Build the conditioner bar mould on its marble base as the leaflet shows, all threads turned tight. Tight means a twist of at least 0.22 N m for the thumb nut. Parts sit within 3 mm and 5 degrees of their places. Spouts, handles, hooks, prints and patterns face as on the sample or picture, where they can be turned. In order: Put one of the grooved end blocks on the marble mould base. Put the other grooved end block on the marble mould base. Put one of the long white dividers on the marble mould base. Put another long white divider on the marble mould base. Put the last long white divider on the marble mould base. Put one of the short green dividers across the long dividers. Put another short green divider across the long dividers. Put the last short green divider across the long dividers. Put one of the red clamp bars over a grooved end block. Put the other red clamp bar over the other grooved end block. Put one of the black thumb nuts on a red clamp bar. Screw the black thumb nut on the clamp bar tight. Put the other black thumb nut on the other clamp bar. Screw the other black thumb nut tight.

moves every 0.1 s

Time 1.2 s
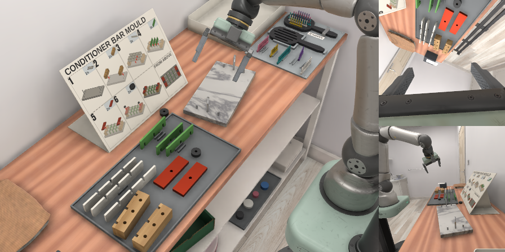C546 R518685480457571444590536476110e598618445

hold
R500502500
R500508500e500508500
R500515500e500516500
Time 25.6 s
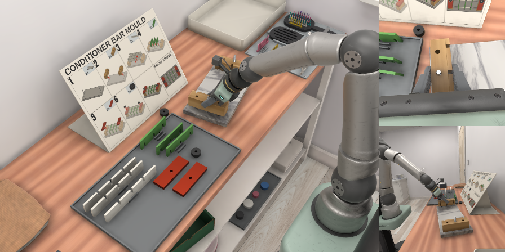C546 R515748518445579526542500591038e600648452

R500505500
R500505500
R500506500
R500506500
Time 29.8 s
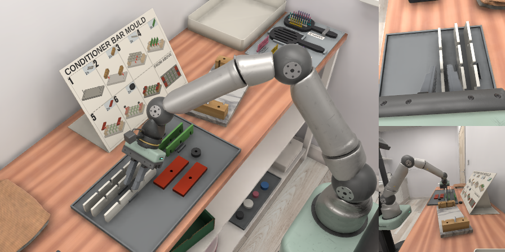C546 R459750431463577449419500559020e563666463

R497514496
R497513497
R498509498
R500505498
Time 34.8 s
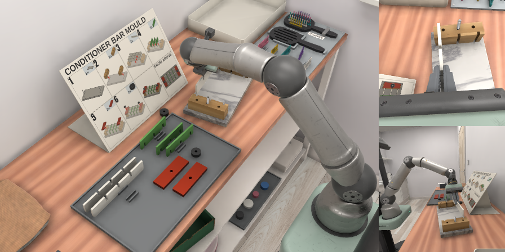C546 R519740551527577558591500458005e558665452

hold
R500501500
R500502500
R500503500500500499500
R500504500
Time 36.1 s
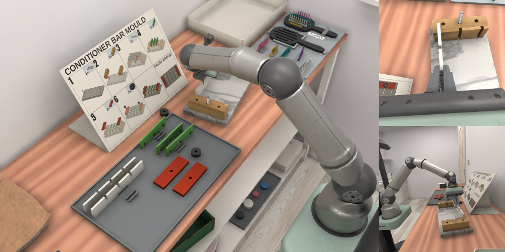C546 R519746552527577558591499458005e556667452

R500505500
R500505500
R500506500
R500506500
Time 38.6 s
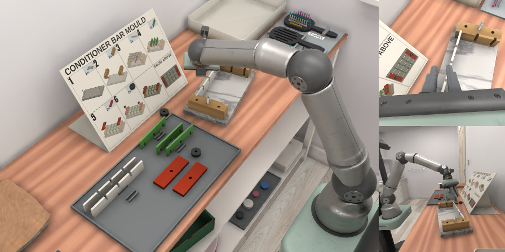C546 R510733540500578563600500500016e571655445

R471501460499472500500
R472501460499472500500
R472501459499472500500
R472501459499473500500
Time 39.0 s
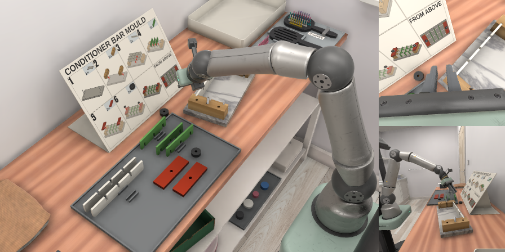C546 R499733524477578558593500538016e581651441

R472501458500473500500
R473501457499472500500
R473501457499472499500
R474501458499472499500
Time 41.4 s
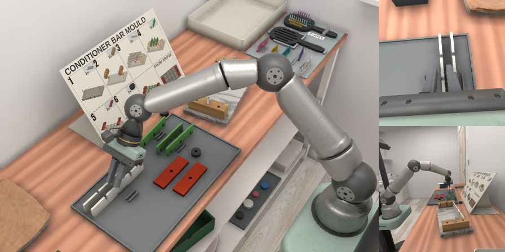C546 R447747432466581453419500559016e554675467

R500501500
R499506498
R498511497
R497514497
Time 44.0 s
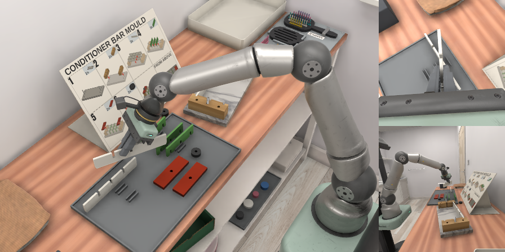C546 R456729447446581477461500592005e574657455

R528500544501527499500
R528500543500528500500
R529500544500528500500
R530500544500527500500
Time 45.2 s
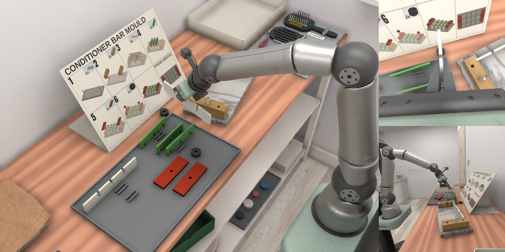C546 R494729504461581543573500568005e591647440

R532500542500528500500
R533500541500528500500
R533500541500528500500
R533500541501528500500
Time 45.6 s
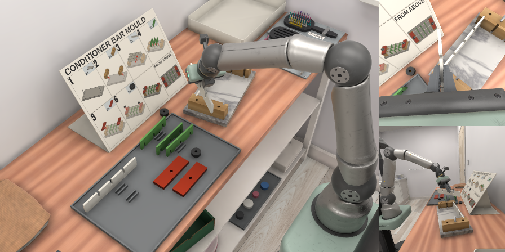C546 R510729525485582556597500526005e588649443

R533500540501528500500
R533500539500528500500
R532501539500527500500
R531504536500526499500
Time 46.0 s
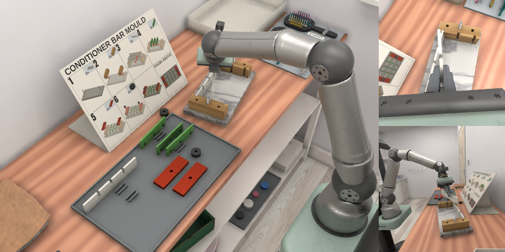C546 R525729542509581557599500483005e580652449

R524514526500522499500
R515523517500517500500
R507524508500510500500
R502519502
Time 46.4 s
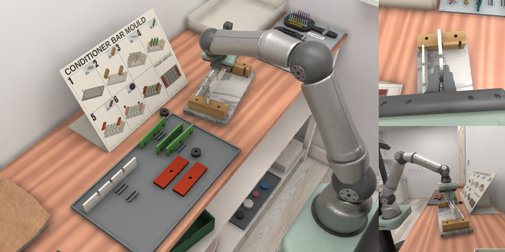C546 R532738551525581552591500458005e572658455

R500511499
hold
hold
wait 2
R500501500
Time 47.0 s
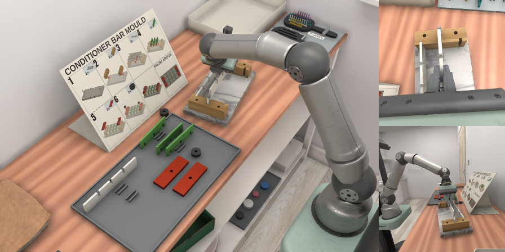C546 R532740551525581553591500458005e571658455

R500503500
R500504500
R500504500
R500505500
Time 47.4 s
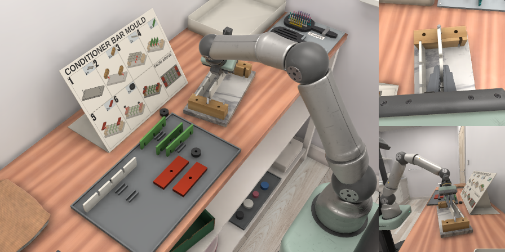C546 R532742551525581552591500458005e571659456

R500506500
R500505500
R500505500
R500505500e501500503
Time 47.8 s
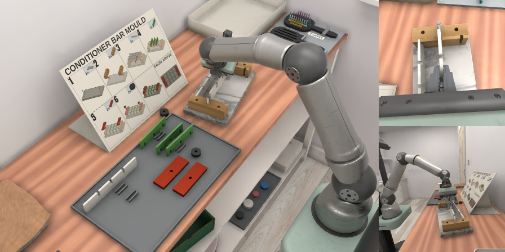C546 R532745551525581553591500458005e570659456

R500506500
R501506500
R500506499
R500505500
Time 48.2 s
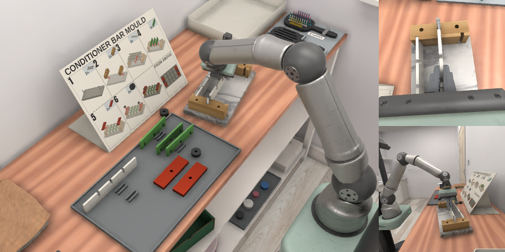C546 R532747551525581553591499458005e569659457

R500505500
R500505500
R500505500
R500506500
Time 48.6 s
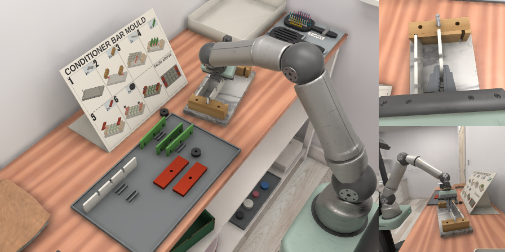C546 R532749551525581553591500458005e569660457

R500506500
R500505500
R500505500
hold
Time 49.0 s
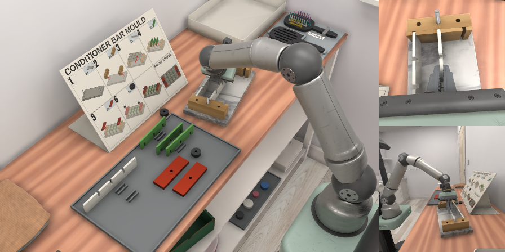C546 R532752551525581553591500458005e568661458

R500501500
hold
hold
R500500500500500500511
hold
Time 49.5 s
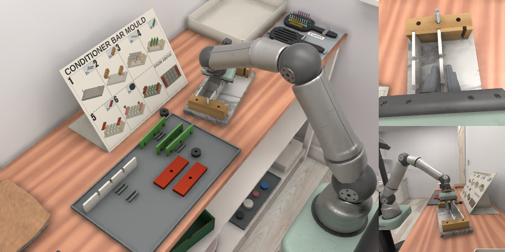C546 R532752551525581553591500458016e567661458

hold
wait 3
R500488500
R500475500500499500500
R497465498500492500500
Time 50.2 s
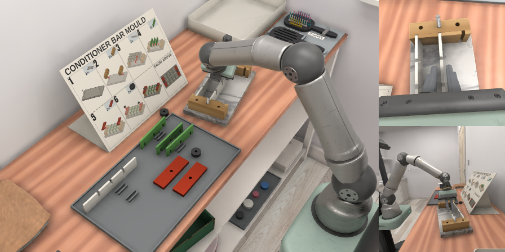C546 R532747551524581553591500459016e570659457

R492463494501484500500
R483468484501478500500
R474478474500474500500
R469489468500472500500
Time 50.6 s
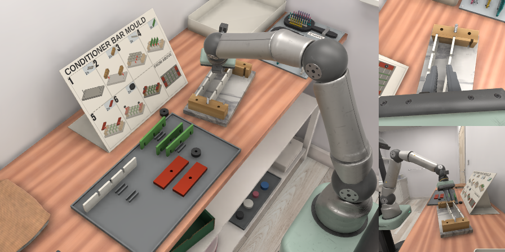C546 R525733544507581558599500489016e581652450

R467497465501472500500
R465501463501472500500
R466501462501472500504
R467501462500472500500
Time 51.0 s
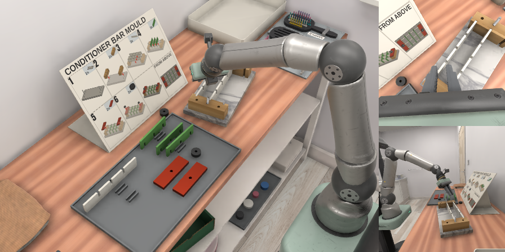C546 R510733528481580557595499532020e587649444

R466501462500473501500
R466501462500473501500
R467501462500472500500
R467501462500472500500
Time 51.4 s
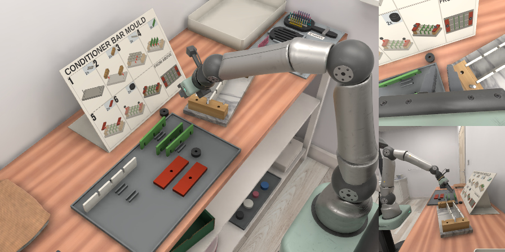C546 R496733511459580544573499568020e590648443

R467501460500472501500
R468501460500472501500
R469500460500472501500
R468501460500472501500
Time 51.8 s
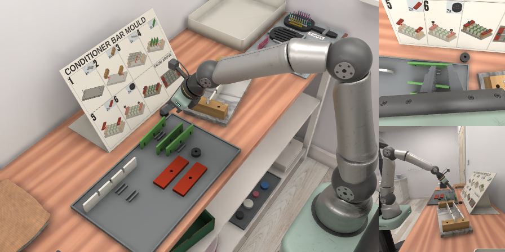C546 R483733495445579527544500590020e590649446

R468501459500471501500
R469501459500471500500
R470500460500472501500
R470501459500472501500
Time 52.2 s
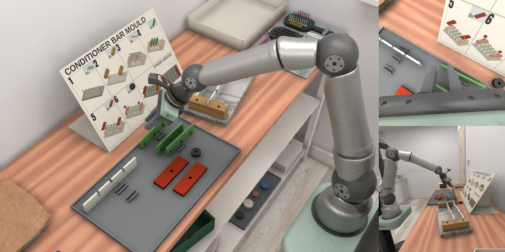C546 R469734477439579501502500600020e585652456

R471501460500472501500
R471501459499472501500e476523531
R472502460499472501500
R473508462500472500500
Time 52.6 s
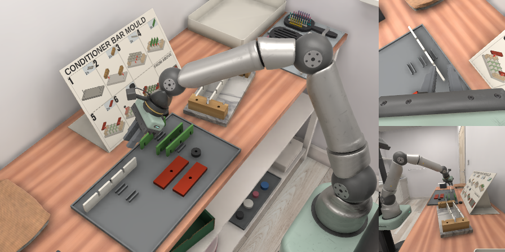C546 R455734457444578472455500589020e574662468

R475514462500472500500
R480520468499475501500
R486523476499479501500
R490522483500485501500
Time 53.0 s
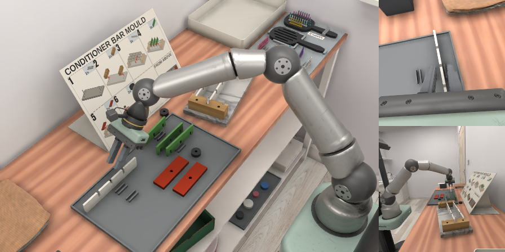C546 R446742442458577452425500566020e559676475

R494519490500492500500
R498510496500497500500
R499504499
hold
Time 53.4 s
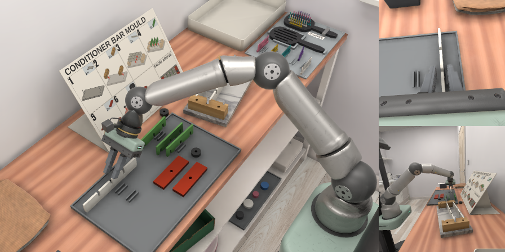C546 R445747440462578450420500560020e555681476

hold
R499505499
R498511497
R497514496
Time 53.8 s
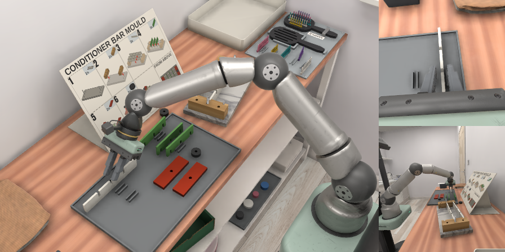C546 R444750439462578450420500560020e554682476

R497514496
R497513497
R498510498
R499505498
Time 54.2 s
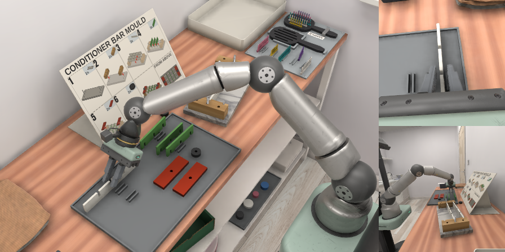C546 R443755438462578450420500560020e552684476

R500501499500499500500
hold
R500500500500500500480
hold
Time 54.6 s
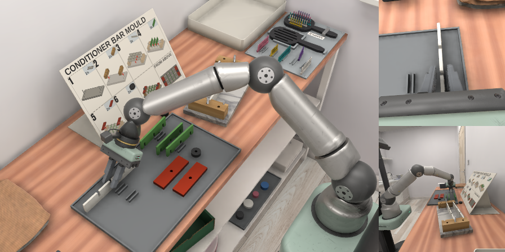C546 R443756437462578449420500560012e551685476

hold
hold
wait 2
R500489500
R500477500
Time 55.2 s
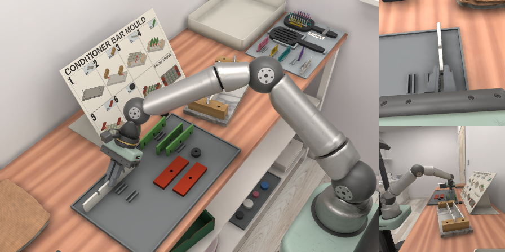C546 R443754437462578449420500560005e552684476

R500465500500502500500
R500458502500506500500
R504456508500515500500
R510460516500523500500
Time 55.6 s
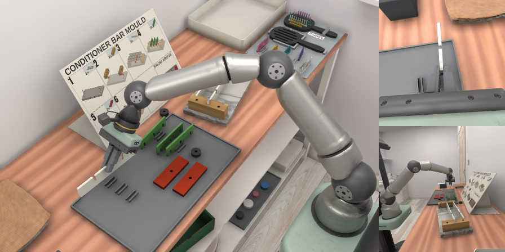C546 R443737439457578454427500569005e558675471

R520473525500527500500
R527486533500528500500
R530494537500527500500
R531498538500527500500
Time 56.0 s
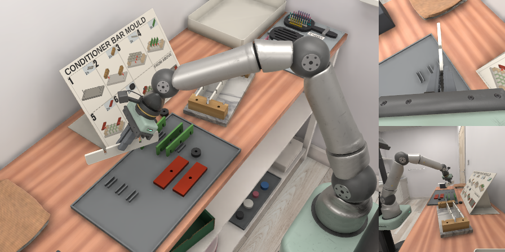C546 R452729450443577473457500590005e576659463

R532501538500527500500
R533501538500528500500
R533500539500528499500
R534499538500527499500
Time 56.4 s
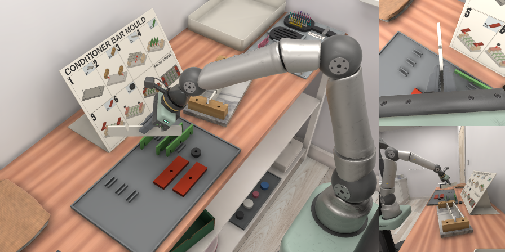C546 R468729469437577502503500600005e588650450

R534500538500527500500
R535500538501528500500
R535500538501528499500
R535500537500528499500
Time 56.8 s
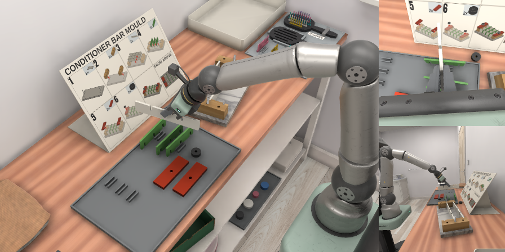C546 R484729486443577528544500590005e595647440

R535501537500528499500
R536500537500528499500
R537500537500528500500
R537500537500528500500
